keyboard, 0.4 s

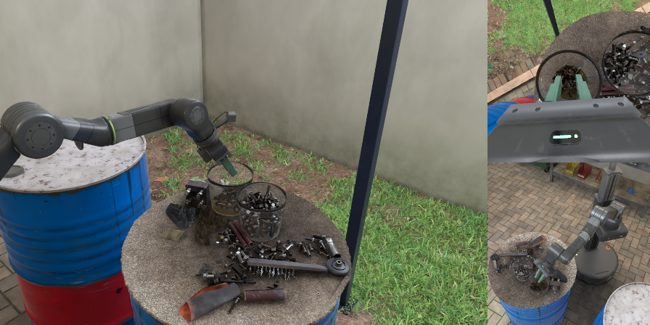R -27 601 1053, 47 85 23, 44 0 -90, 28. Camera 1620, 1 48 88, 100 -2 0

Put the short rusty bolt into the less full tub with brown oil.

> a34 r64 s16 i4 l8 z40
